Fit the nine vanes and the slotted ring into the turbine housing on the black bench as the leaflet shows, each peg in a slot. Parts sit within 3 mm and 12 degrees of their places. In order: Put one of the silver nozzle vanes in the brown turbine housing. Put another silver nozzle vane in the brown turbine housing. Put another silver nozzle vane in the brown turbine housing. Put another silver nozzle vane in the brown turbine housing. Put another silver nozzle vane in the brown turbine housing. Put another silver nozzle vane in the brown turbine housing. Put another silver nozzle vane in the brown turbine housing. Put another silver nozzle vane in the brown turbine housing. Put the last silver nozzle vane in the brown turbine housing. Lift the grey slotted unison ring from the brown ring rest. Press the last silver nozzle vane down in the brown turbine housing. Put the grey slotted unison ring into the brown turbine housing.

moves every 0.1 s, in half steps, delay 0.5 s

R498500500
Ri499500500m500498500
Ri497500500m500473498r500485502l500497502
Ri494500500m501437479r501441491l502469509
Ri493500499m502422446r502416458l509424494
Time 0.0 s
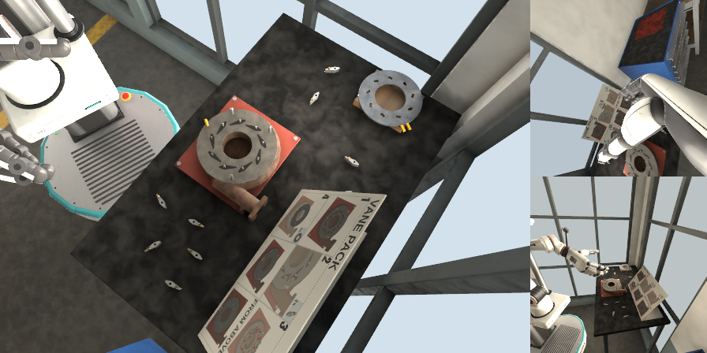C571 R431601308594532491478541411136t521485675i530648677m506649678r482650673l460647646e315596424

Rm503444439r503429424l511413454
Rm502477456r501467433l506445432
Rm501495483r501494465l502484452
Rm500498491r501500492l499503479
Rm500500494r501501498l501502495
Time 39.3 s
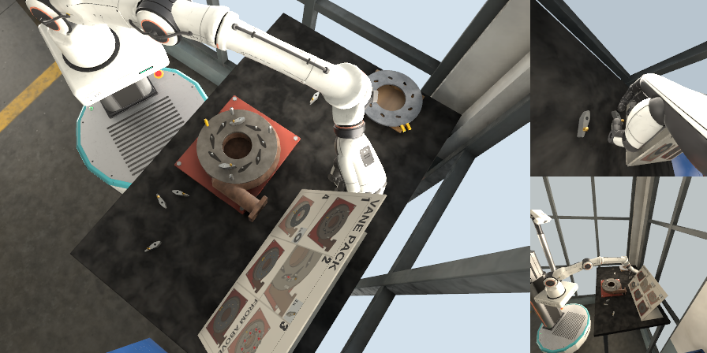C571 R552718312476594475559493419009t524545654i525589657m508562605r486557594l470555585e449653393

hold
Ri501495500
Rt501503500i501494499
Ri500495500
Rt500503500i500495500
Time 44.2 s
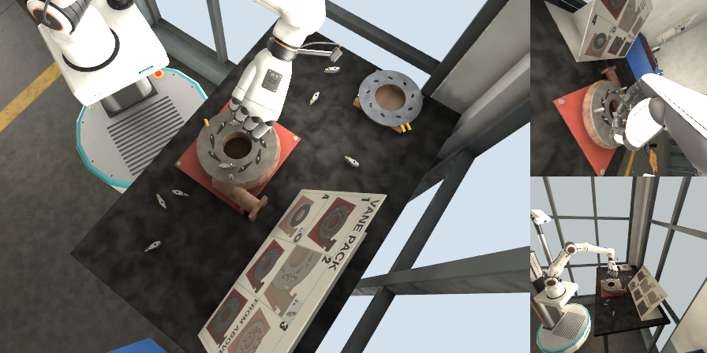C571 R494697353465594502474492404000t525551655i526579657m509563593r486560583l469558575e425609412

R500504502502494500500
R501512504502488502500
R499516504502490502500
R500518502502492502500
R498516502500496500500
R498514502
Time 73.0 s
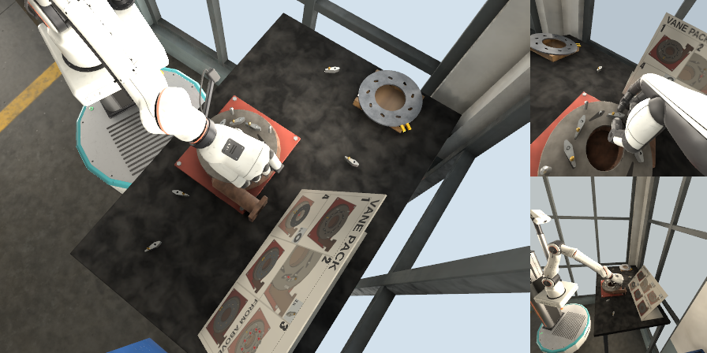C571 R498707333518597519585495447010t525544654i525588657m509562598r486558586l469556579e396598400

Rl500500501
Rt500499501i500501500r500499501
R498488500r500499501
R500476500
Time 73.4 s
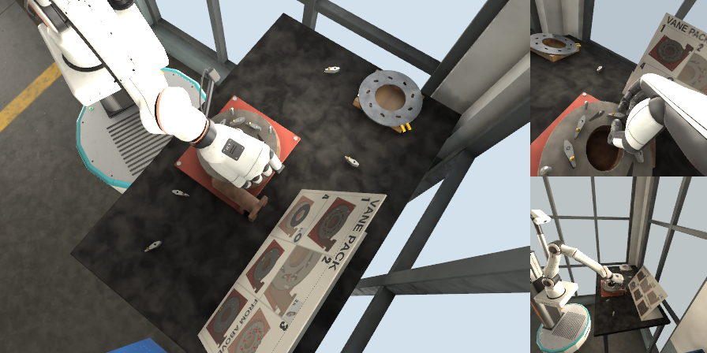C571 R498707333518597519585495447011t524542654i525587657m509561605r486558593l470556584e396598400

R514460501496494499500t500501500
R535456501494488499500t500503500
R565468501490478498500
R587488501488470500500
R597498503486466499500
R599500503486466499500
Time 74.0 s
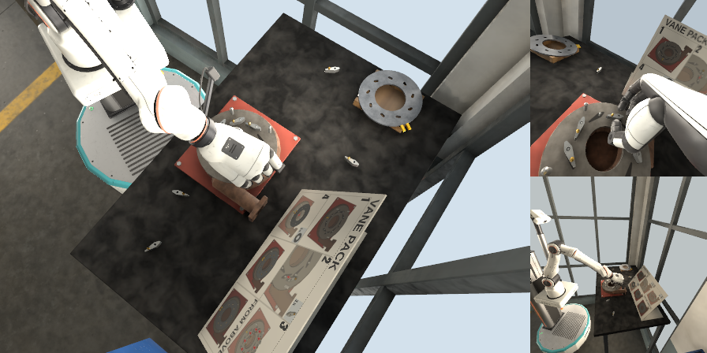C571 R499703332518597519585495448012t524542655i525588657m509562605r486557594l470555585e395597401

R598502501488466498500
R598504501488466498500
R594510500488468498500
R591514502488470498500
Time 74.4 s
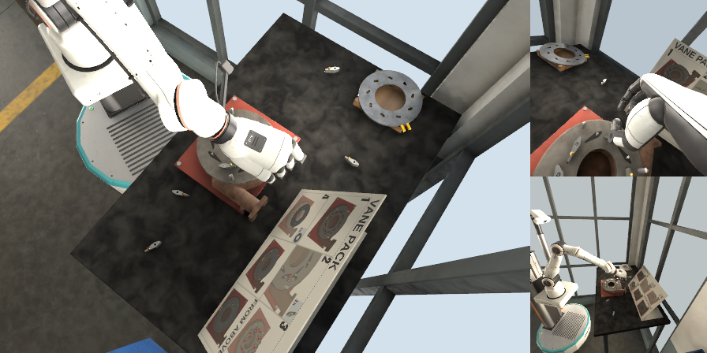C571 R517698333514598513595491469009t524545655i525588657m509562605r486557594l470555585e405603396

R583520502490472498500
R573526500492474498500
R557532499494480499500
R539538500494486499500
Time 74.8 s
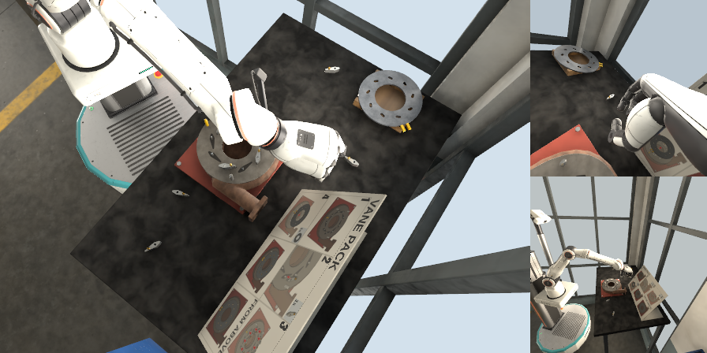C571 R536699333510599508599491492009t524545655i525588657m509562605r486557594l470555585e421617387

R522532502496492497500
R508520502
R500508498
hold
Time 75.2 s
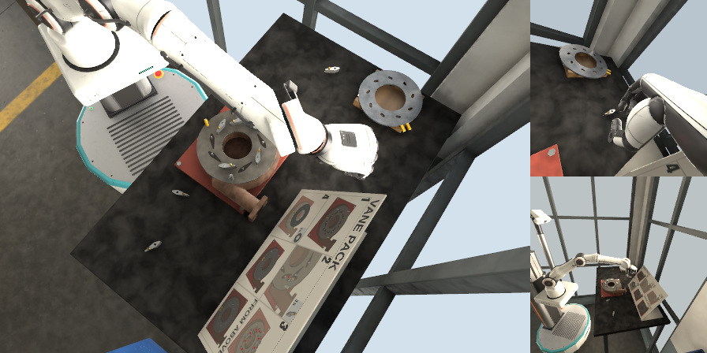C571 R553705333507600503599493514009t524545655i525588657m509562605r486557594l470555585e435637381

hold
hold
hold
hold
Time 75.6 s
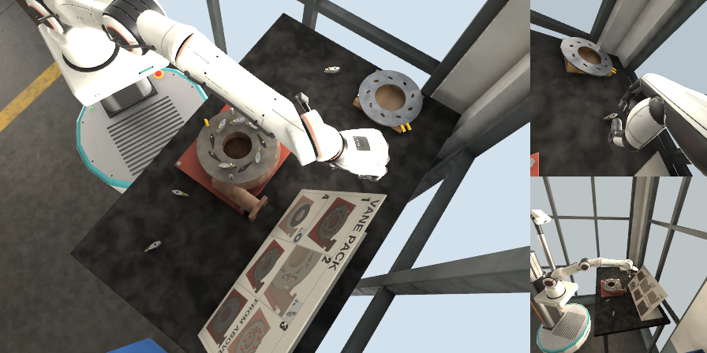C571 R558711333507600501598493519009t524545655i525588657m509562605r486557594l470555585e437643380

hold
R505504505
R510510510
R508518510
R503518505
R500520502
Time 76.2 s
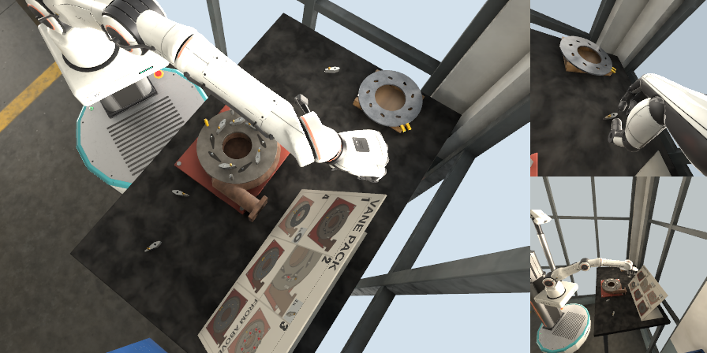C571 R558712333508600501598492519009t524545655i525588657m509562605r486557594l470555585e437643380

R498520502
R498516502
R498508502
R498506502
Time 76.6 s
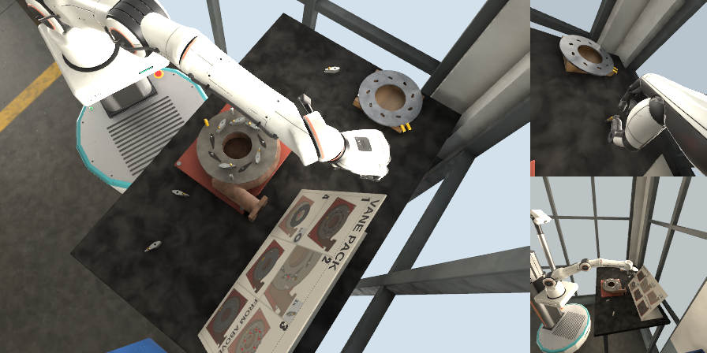C571 R560715334507600501598492519009t524545655i525588657m509562605r486557594l470555585e439646380

hold
hold
Rt500503500i500495500
hold
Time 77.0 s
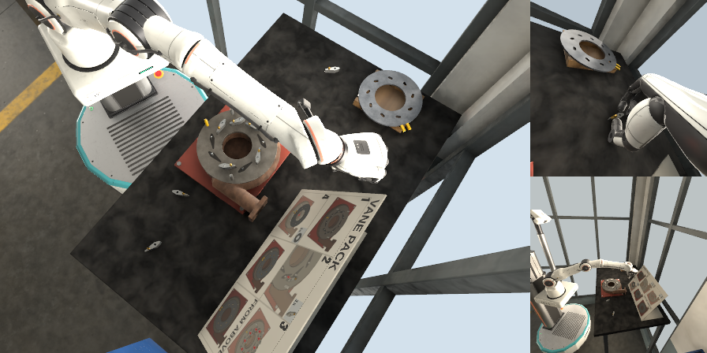C571 R560718334508600501598492519009t524545655i525588657m509562605r486557594l470555585e439646380

Ri500495500
Rt500503501i501495500
Ri501495500
Rt500503501i501495500
Rt500499501i499500500
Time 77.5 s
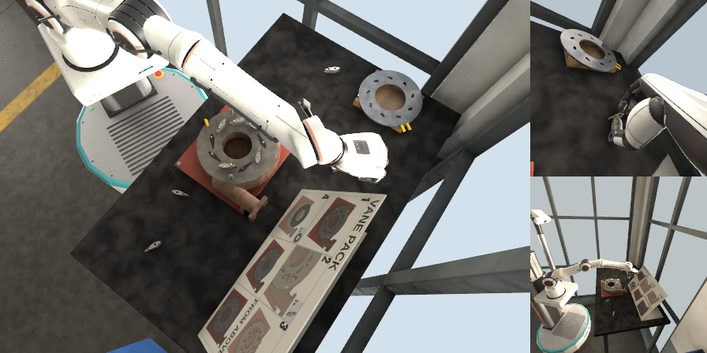C571 R560719334508600501598492519005t524547654i525585657m509561605r486557594l470555585e439647380

Rt500500499i500498499l500500499
Rt501503499i501496498m500500496r500500496l500501497
Rt501504498i501495497l501501496
Rm500500495r500500496l501501496
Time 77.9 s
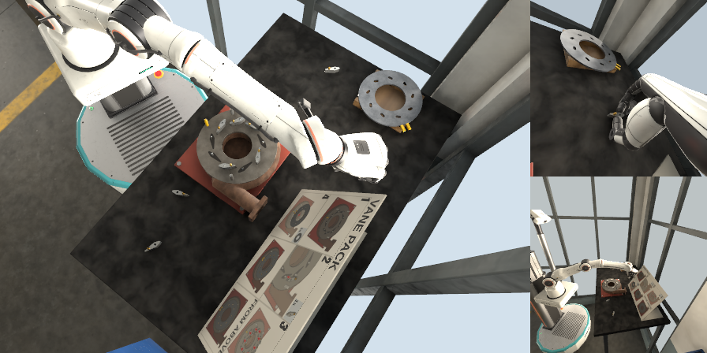C571 R560719334508600501598492519000t524550654i526581657m509561605r486557594l470555585e439647380

Rt501505499i501495498m500500495r500500496l501501496
Rr500500496
Rm500500496r500501496l501501497
Ri500495498m500500496r500501496l500501497
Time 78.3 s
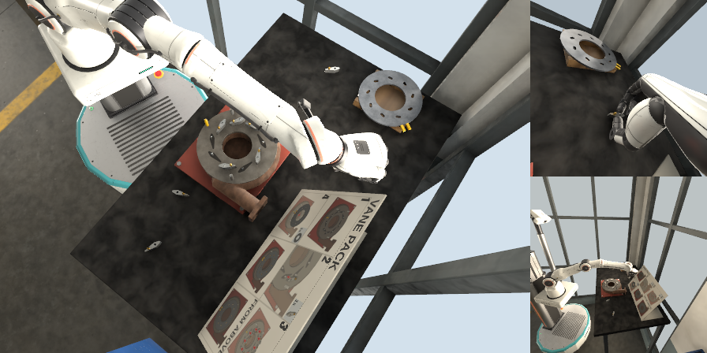C571 R560719334508600501598492519000t524550653i526579656m509562602r486557591l470556582e439647380

R498496502
R498486502m500500496r499501496l500501497
R494466501500502500500m500501496l500501497
R486442499500506500500
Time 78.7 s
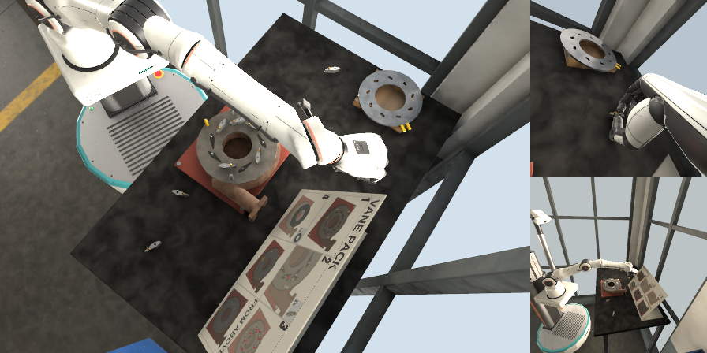C571 R560719334508600501598492519000t525550653i527579656m509562596r486558585l470558577e439647380

R472434498500514500500t500505498m500502498r500502498
R456442495500524500500
R444454495500532502500
R436466495500534502500
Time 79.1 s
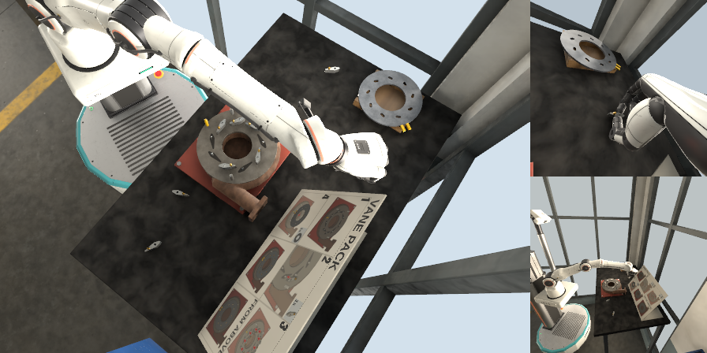C571 R560716334507600501598492518000t525550654i526579656m509562592r486559582l469559574e439645381

R436474495500534502500
R436478495500536502500
R436482495500536502500
R438486496499534504500
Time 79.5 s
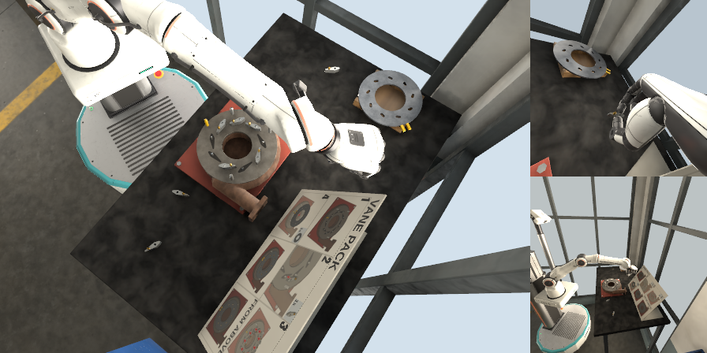C571 R552704333507600501600493501000t525550654i526579656m509564590r486560580l469559573e430627386

R438488494499534504500
R440488496499534504500
R438490496499534504500
R440492496500534502500
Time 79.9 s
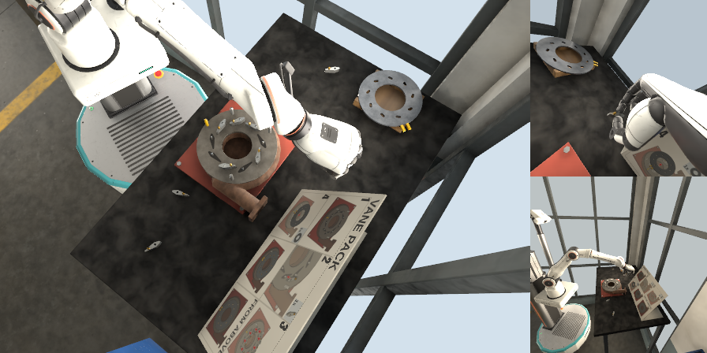C571 R538700331508600499596492473000t525550654i526579656m509564590r486560580l469559573e418611394

R440494494500534502500
R442494495499534504500
R440496494499534504500
R440498494499534504500
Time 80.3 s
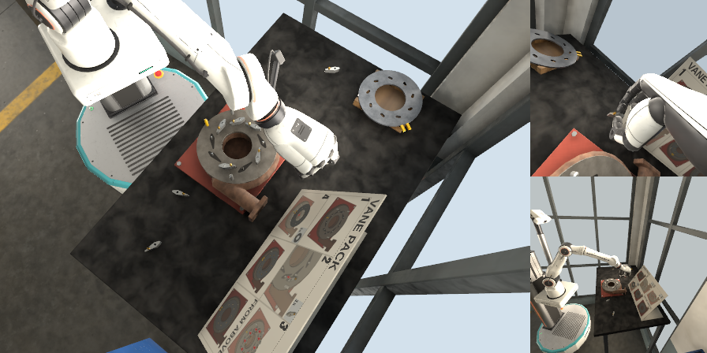C571 R524698330506600498586494449000t524550654i526579656m509564590r486560580l469559573e409603400

R438498494499536504500
R438498494497536504500
R438498494497534504500
R442498495499534504500
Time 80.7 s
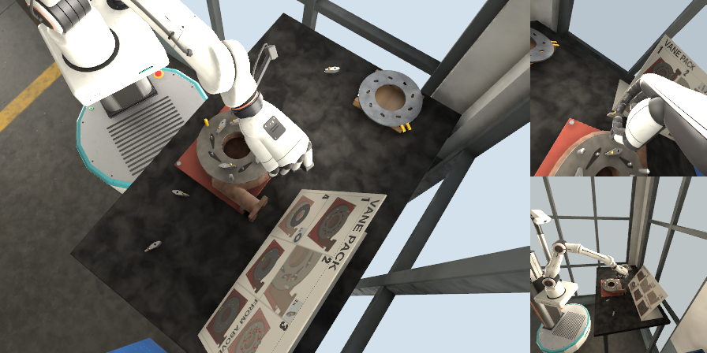C571 R511697328506600497569494428000t524550654i526579656m509564590r486560580l469559573e402598406

R448500494499530504500
R458502494498524502500
R470500496498518502500
R482500498499512504500
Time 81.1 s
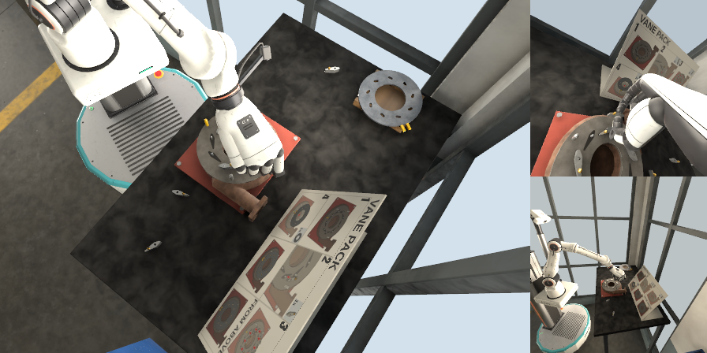C571 R498697327504600495547494412000t524550654i526579656m509564590r486560580l469559573e396595410

R492502500
Rt500504498i501496498m500500499r499501499
Rt500502499i501498499
Ri500498499m500499502r500500501l501499501
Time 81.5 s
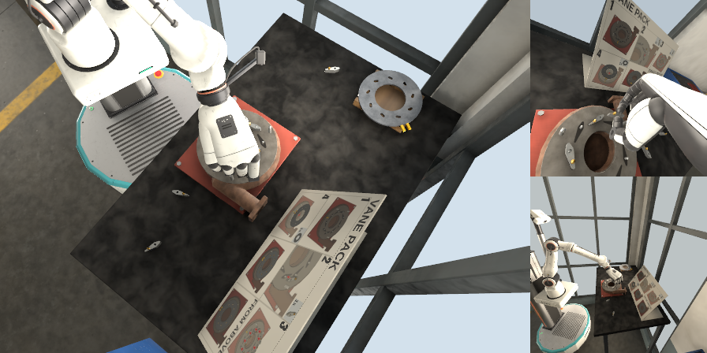C571 R489697325504600494530493405000t524550654i526579656m509564590r486560580l469559573e393594412

Rm500499504r500499503l501499502
Rm500499504l501499503
Rm500500503r500499503
hold
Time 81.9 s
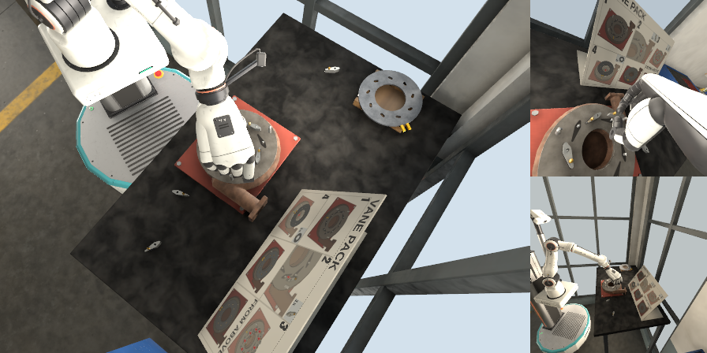C571 R488698325502600494528493404000t524550654i526579656m509564589r485561580l469559573e394594412

hold
hold
hold
R496504499501498496500
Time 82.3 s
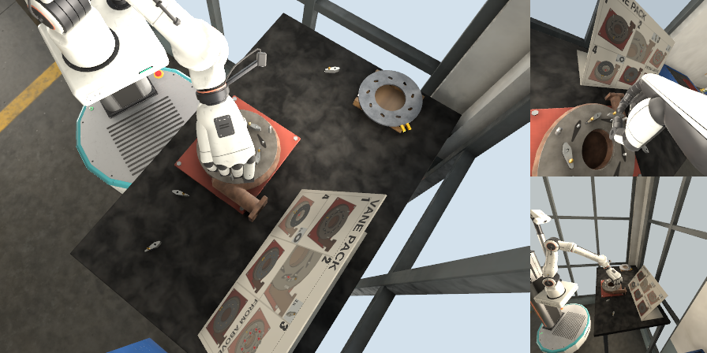C571 R488698325502600494528493404000t524550654i526580656m509563594r486559584l469558576e394594412

R496512497503494495500
R496518497503494495500m500500501l500500501
R496518497t500503499i501497499l501500500
R496516499500498498500m500500499r500501498l500500499
R498514502t500504499i501496499m500501498
R498512502m500501497l500501498
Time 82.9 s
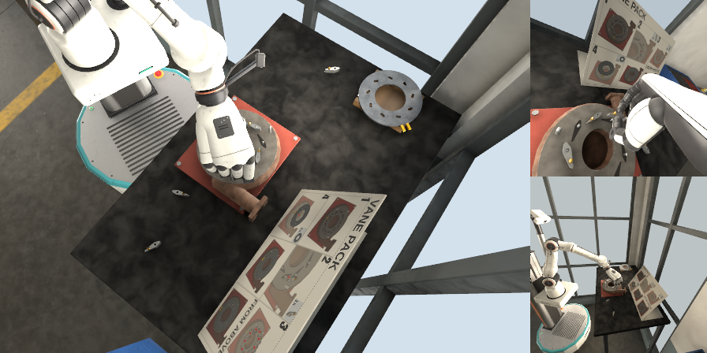C571 R488700325503600495530494405000t524550654i526580656m509563594r486559584l469558576e394594412

R498510502t500503499
R498510502i500497498m500499501l501500500
R498508502m500499502r500500501l501499501
R498506500m500499503l501499502
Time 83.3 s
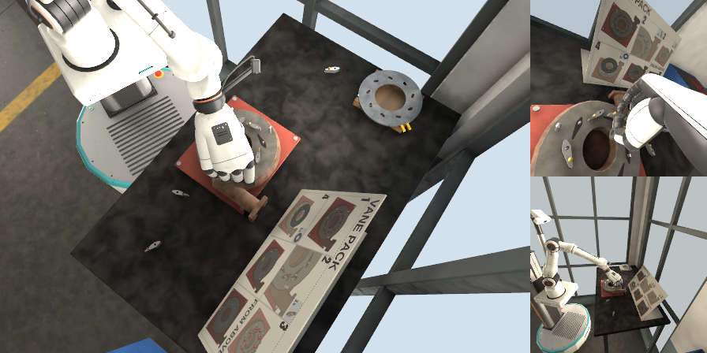C571 R488704325505600496531494405000t524550654i526580657m509563593r486560583l469558575e394595411

R498502500r500499502
hold
R498498502
hold
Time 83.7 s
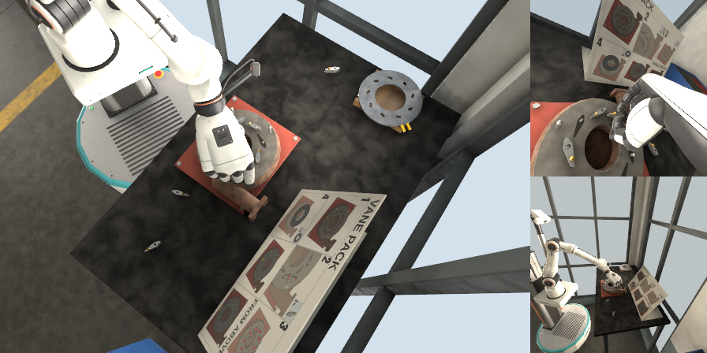C571 R488707325505600495531494405000t524550654i526580657m509563593r486560583l469558575e395595410

hold
Rt500501500i500498500
Rt501500500i500499500
Rt500499500i500501500
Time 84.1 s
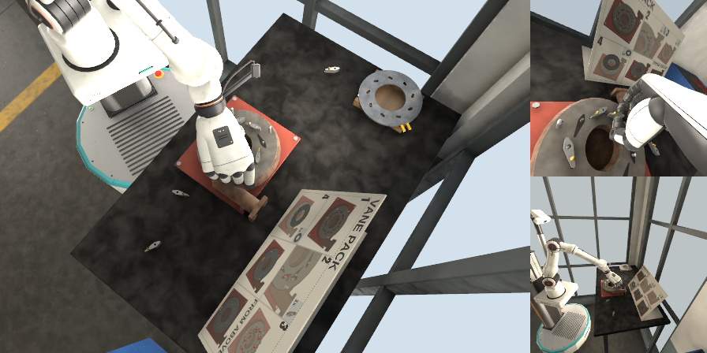C571 R488707325505600495531494405000t524550654i526580657m509562594r486559584l470558576e396595410

Rt500498500i500502500
Rt500498500i500503500
Rt500497500i500503500
Rt500495500i499504500
hold
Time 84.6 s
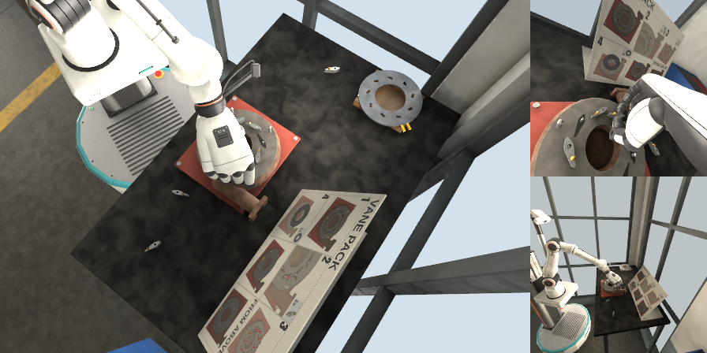C571 R488707325505600495531494405002t524549654i526581657m509562595r486559584l470558576e396595410

Rt500496500
hold
hold
hold
R498486500t500498500i500503499m500500503r500499503l500499502
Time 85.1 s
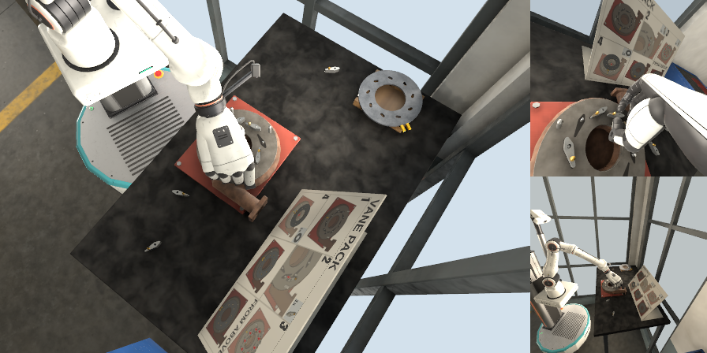C571 R488707325505600495531494405007t524545654i525584657m509562595r486559584l470558576e396595410

R496474499m500498505r499501505l500500504
R484460489500502500500t500501501m500498506r499500505l500500504
R464458475500506500500t500503501m499500507r500501504l500500504
R440468455500510500500m499501506r500500503
R420486439500512502500t500502500i500500501m500501503l500500502
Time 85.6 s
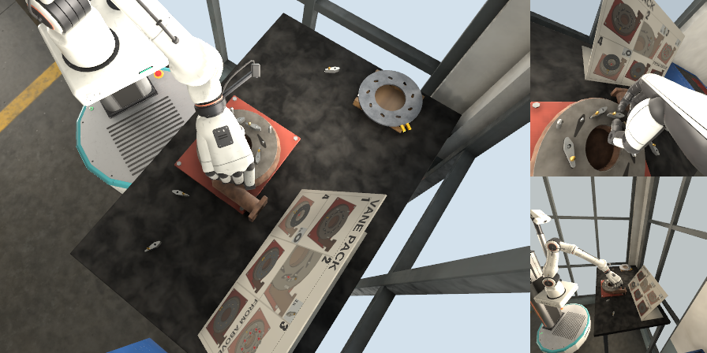C571 R488707325505600495531494405010t524543654i525585657m509562595r486559584l470558576e395595410

R413498434498514502500m500501502r500499502l501499502
R412502432498514502500
R411504434498514502500
R411506434498514502500r500499501l501499501
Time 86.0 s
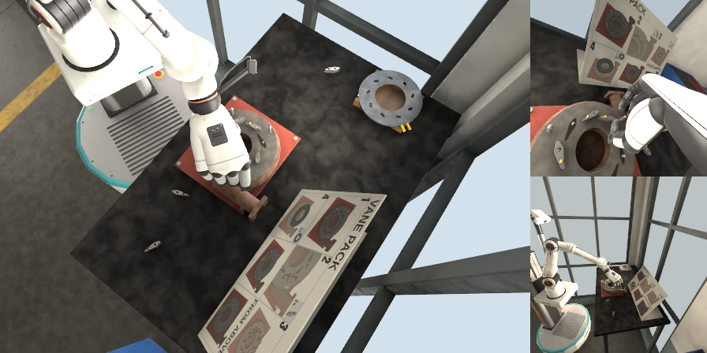C571 R483699321505600495528494404010t524544655i525589656m509561602r486559590l469557581e391593412

R413512434497514504500r500499501
R413516434497514504500r500499501
R420524439498512502500
R429530447498512502500
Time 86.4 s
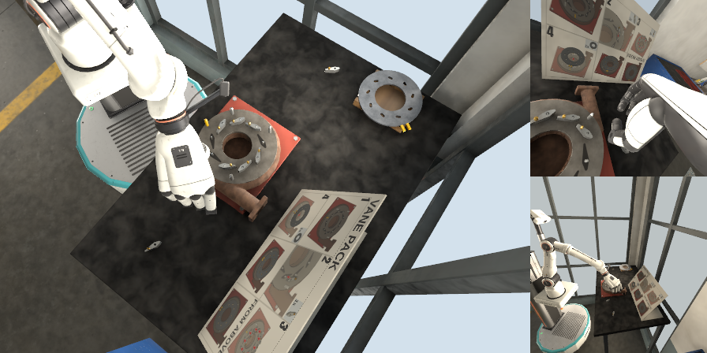C571 R464699306504600494519494402009t524545655i525589657m509562605r486558592l470556584e387593409

R446538463498510502500
R468536477
R485528491498502502500
R495514497
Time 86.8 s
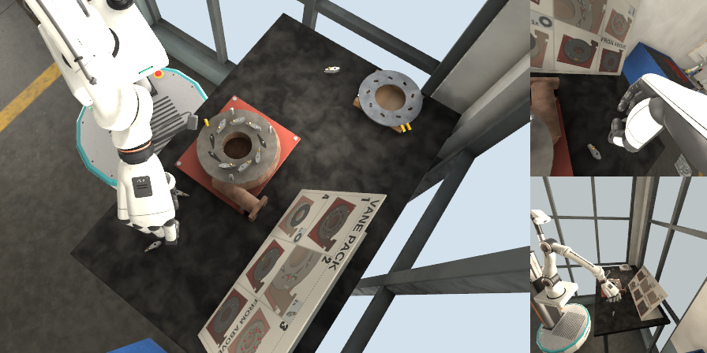C571 R445702291502600494509494401009t524545655i525589657m509562605r486557594l470555585e386594404

hold
R500500502
hold
hold
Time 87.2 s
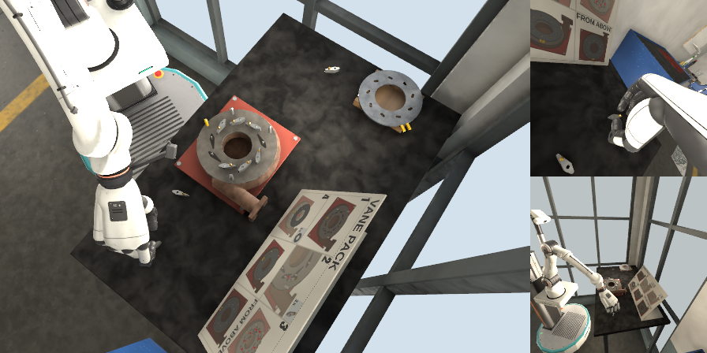C571 R435710283501600493504493400009t524545655i525589657m509562605r486557594l470555585e386596398

hold
hold
hold
R498504491498502500500
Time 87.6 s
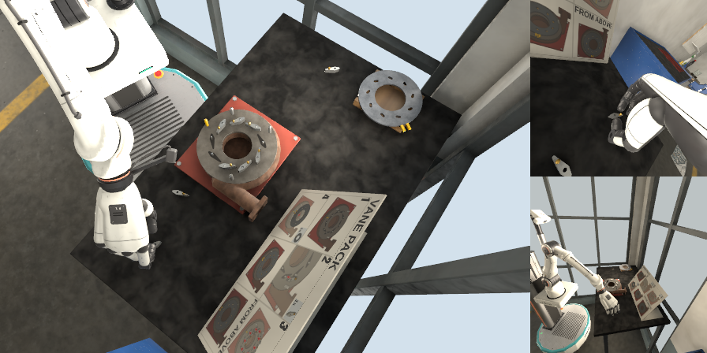C571 R435712283501600493504493400009t524545655i525589657m509562605r486557594l470555585e387596398

R497512483
R499518485500502502500
R500518492
R498520498
R498520502
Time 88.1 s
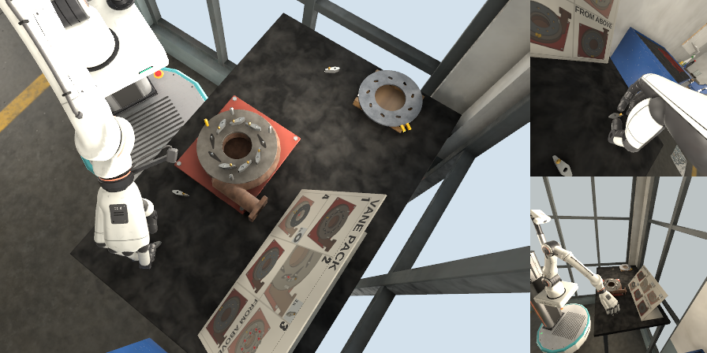C571 R435712282501600492503492400009t524545655i525589657m509562605r486557594l470555585e387597397

R498516502
R500508502
R498504502
hold
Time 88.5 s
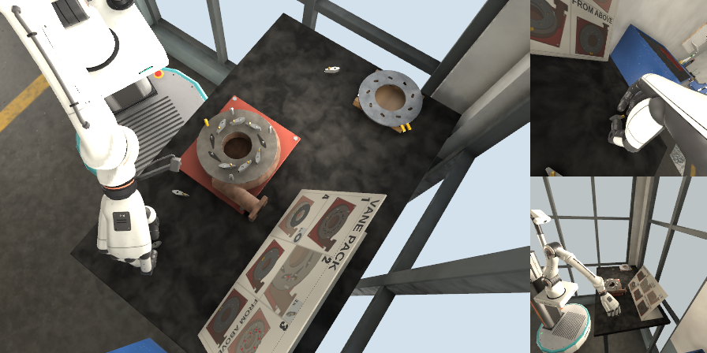C571 R435717279500600492502492400009t524545655i525589657m509562605r486557594l470555585e389599394

hold
Rt500504501i500494500
hold
Ri500494500
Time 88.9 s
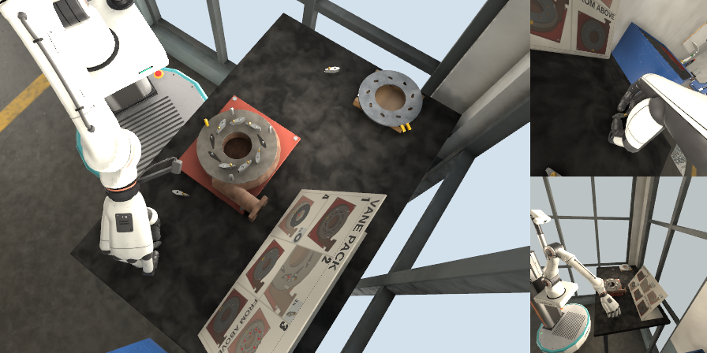C571 R435719279500600492502492400009t524545654i525589657m509562605r486557594l470555585e389599393

Rt500502500i501494499
Rt500502500
Ri501494500
Rt500499500i500499499
Rt500501499i500498498m500500497r500500497l500501497
